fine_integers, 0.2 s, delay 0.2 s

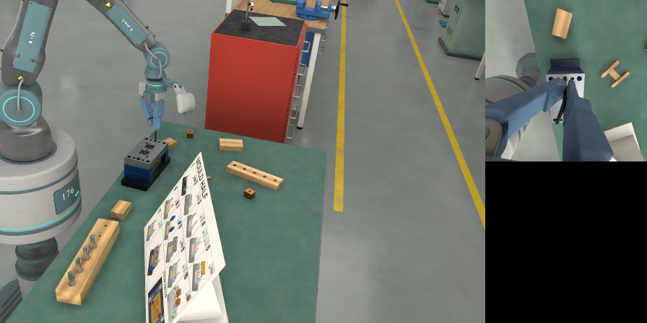R 374 219 154, 0 -1 -100, 94 -35 1, 4. Base. Camera 906 -1093 924, -14 83 -53, 97 23 11
37437,21891,15423,25711,17910,-41,360,0,0,0

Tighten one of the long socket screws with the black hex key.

37402,21961,15442,20313,23907,-58,0,6,3,1
